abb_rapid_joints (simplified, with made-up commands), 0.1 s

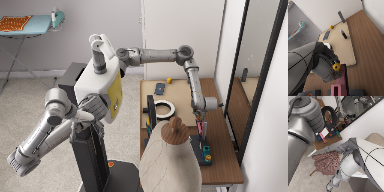R joints 125 147 -66 126 -47 113 158, 129 -428 570, -3 -22 -97, 76 63 -17, 104, tips 9 -10 133, 25 112 135, 7 113 135, -11 113 131. L joints 80 39 -93 95 96 -102 -165, 591 197 151, 0 -2 -100, 56 -83 2, 22, tips 15 -32 134, 25 -70 135, 7 -71 135, -11 -47 60. Torso joints 797. Base. Camera 588 -1190 1515, -19 73 -65, 98 22 -4
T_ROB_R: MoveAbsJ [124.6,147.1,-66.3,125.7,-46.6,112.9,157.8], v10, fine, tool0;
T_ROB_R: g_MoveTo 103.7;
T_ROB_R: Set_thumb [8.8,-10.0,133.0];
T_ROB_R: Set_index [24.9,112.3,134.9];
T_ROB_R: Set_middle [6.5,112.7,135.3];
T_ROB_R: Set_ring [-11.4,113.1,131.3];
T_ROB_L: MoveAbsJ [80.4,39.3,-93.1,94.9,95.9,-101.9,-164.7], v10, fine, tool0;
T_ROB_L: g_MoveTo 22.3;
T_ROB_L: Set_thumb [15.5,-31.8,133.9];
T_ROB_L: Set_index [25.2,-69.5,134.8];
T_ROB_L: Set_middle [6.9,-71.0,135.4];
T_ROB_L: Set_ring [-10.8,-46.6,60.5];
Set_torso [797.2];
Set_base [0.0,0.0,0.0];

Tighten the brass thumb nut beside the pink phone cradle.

T_ROB_R: MoveAbsJ [124.6,147.0,-66.4,125.7,-46.6,112.8,157.8], v10, fine, tool0;
T_ROB_R: Set_thumb [8.8,-9.9,133.1];
T_ROB_R: Set_index [24.9,112.2,134.9];
T_ROB_R: Set_middle [6.5,112.7,135.4];
T_ROB_R: Set_ring [-11.4,113.0,131.4];
T_ROB_L: MoveAbsJ [80.9,39.6,-94.6,98.3,91.1,-101.7,-170.0], v150, fine, tool0;
T_ROB_L: g_MoveTo 7.4;
T_ROB_L: Set_thumb [16.3,-42.4,131.4];
T_ROB_L: Set_index [24.5,-64.8,133.5];
T_ROB_L: Set_middle [6.8,-66.0,133.5];
T_ROB_L: Set_ring [-10.8,-46.4,60.6];
